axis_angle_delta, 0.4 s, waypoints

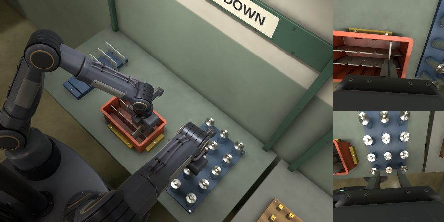R 378 -294 181, 0 0 -100, 0 -100 0, 50. L 418 -57 84, 0 1 -100, -1 -100 -1, 2. Base. Camera 79 -458 1138, 37 32 -87, 69 -72 3

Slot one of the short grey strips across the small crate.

right position: 0.0 0.0 0.0
left position: 0.1 0.0 -3.7; rotation: -0.87 -0.31 0.39 0.1; gripper: 0.0
base: 0.0 0.0 0.0
